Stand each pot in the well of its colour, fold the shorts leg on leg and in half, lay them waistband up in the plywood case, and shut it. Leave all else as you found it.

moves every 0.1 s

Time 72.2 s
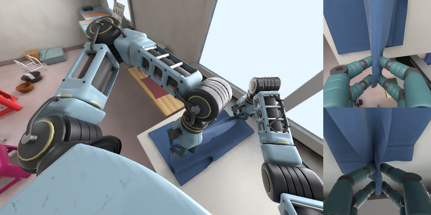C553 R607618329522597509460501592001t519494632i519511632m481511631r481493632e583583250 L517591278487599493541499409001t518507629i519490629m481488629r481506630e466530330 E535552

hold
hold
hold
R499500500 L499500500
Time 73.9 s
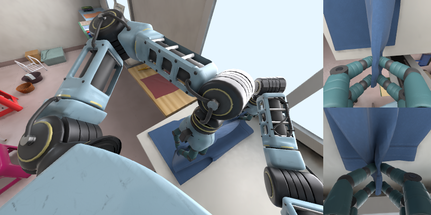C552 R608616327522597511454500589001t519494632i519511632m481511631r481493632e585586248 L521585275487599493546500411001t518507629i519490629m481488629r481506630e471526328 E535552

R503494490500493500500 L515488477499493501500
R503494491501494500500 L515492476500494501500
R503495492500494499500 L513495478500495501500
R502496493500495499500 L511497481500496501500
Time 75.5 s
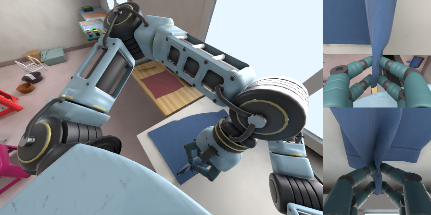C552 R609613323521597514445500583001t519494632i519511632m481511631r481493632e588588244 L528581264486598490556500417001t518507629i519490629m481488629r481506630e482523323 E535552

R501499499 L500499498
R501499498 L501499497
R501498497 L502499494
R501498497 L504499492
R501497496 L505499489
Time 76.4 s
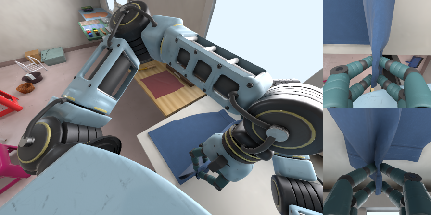C552 R610612321522596515444500583001t519494632i519511632m481511631r481493632e589588243 L531580259485598490556500417001t518507629i519490629m481488629r481506630e487522320 E535552

R502497496 L506498489
R501498497 L504498491
R501498497 L503499493
R500499498
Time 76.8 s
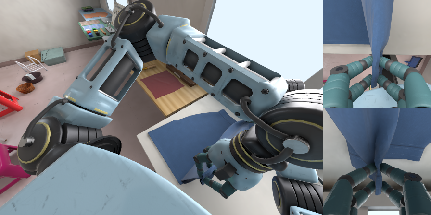C552 R611612320522596515444500583001t519494632i519511632m481511631r481493632e589588242 L533580256485598490556500417001t518507629i519490629m481488629r481506630e490522318 E535552

hold
hold
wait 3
L497500501e497497500
R498500500 L496500503500500499500
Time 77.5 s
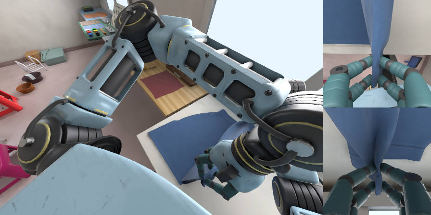C552 R611612320522596515444500583001t519494632i519511632m481511631r481493632e589589242 L534580256485598490556500417001t518507629i519490629m481488629r481506630e490522318 E535552

R498501501 L493501506
R497502502500500499500 L492502508499500499500
R497503503499500498500 L489504512499500498500
R497503503 L488505514498500498500
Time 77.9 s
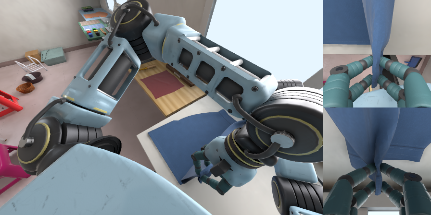C552 R611612321522596514444500583001t519494632i519511632m481511631r481493632e589589243 L532581258487599489556499417001t518507629i519490629m481488629r481506630e487522320 E535552

R497504503499500498500 L487507516
R497504503499500498500 L487508516498500498500
R497505503499500498500 L487510515498500498500
R497504504499500498500 L488511514498500498500
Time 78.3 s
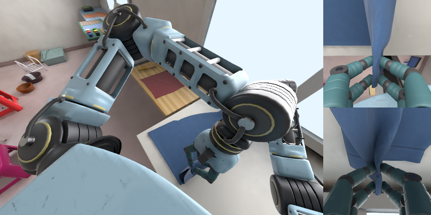C552 R610614322524596513444503583001t519494632i519511632m481511631r481493632e588588243 L528583263489599487556495417001t518507629i519490629m481489629r481506630e480524324 E535552

R496504504 L488512514499500498500
R496504504500500498500 L488513513499500498500
R497504503500500498500 L488513513499500498500
R497504503499500497500 L489514513498500498500
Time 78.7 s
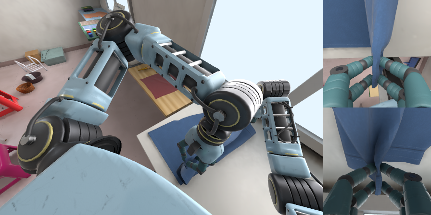C552 R609615323526596513444504583001t519494632i519511632m481511631r481493632e587588244 L525587267491599486556493417001t518507629i519490629m481489629r481506630e474527328 E535552

R497504503 L489514512498500498500
R497504503499500498500 L489515512498500498500
R497505503499500498500 L489515512498500498500
R497504503 L490515511498500498500
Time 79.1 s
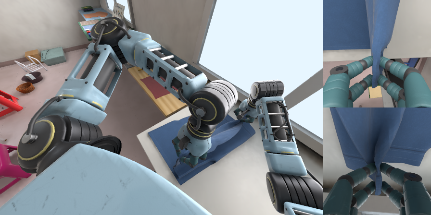C552 R609617324528595511445507583001t519494632i519511632m481511631r481493632e586588245 L522592272493598483555489417001t518507629i519490629m481489629r481506630e468531330 E535552

R497504503499500498500 L491514510499500498500
R497503503 L491513508499500498500
L493510506
R498502501500499499500 L495507504
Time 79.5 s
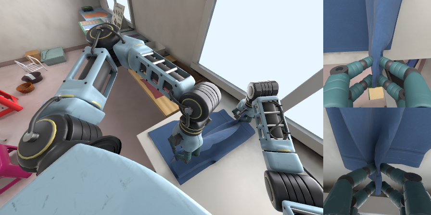C552 R608618325529595510445508583001t519494632i519511632m481511631r481493632e585587246 L519596275496598481555487418001t518507629i519490629m481489629r481506630e462534332 E535552

L497504502
hold
hold
hold
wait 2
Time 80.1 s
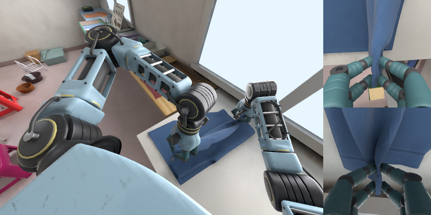C552 R608619326530595511444508582001t519494632i519511632m481511631r481493632e585587246 L518597276496598481555487418001t518507629i519490629m481489629r481506630e461535332 E535552

hold
L500499498
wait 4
R499500500500500499500 L500500499
R498501501499500498500 L500500498
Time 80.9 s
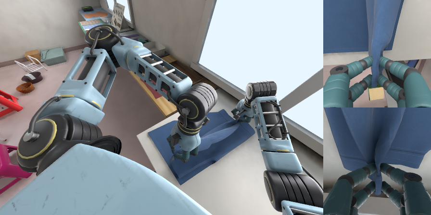C552 R608619326530595511444509583001t519494632i519511632m481511631r481493632e585587246 L519597275496598481555487418001t518507629i519490629m481489629r481506630e461535332 E535552

R497503503499500497500 L501501497500500499500
R496504505498500496500 L501501497
R494506508498500496500 L502501496
R493508509497500495500 L502501496500500499500
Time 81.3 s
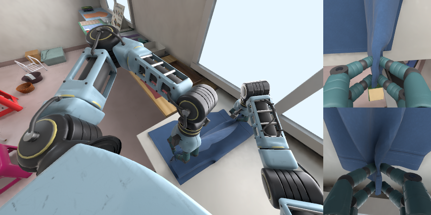C552 R606620328534594508445512582001t519494632i519511632m481511631r481493632e584586248 L519597275497598481555486418001t518507629i519490629m481489629r481506630e462535332 E535552

R493509510497499494500 L502502495
R493510510497499494500 L502502495
R493510509497499493500 L502502494501499499500
R493511509497499494500 L503502494
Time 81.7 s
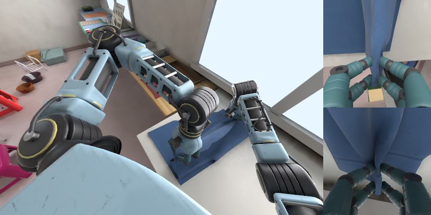C552 R604624331539592505445519581001t519494632i519511632m481511631r481493632e580584251 L520598273497598482555486418001t518507629i519490629m481489629r481506630e463535332 E535552

R493511508497499493500 L503502494
R494512508498499494500 L503502494500500499500
R495511507498499494500 L502502495500500499500
R496509505498500495500 L501501495
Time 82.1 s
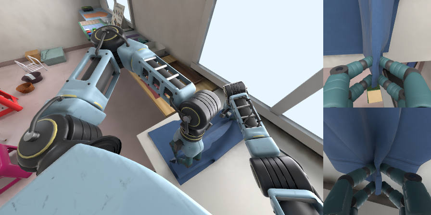C552 R603627333545589503446524581001t519493632i519510632m481511631r481493632e576581255 L521599272498598482555486418001t518507629i519490629m481489629r481506630e465535332 E535552

R496508504498500496500 L501501496500500499500
R497506502499500497500
hold
hold
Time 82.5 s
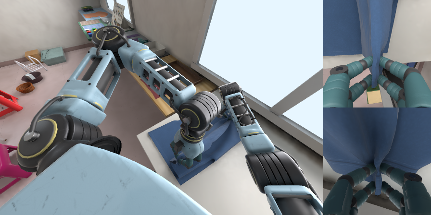C552 R602629334548588501447528580001t519493632i519510631m481511631r481493632e573580257 L521599272499598482555486418001t518507629i519490629m481489629r481506630e466535332 E535552

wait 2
L498501500
L496502503500500499500
R501500499 L493505506
L491508509e483503503
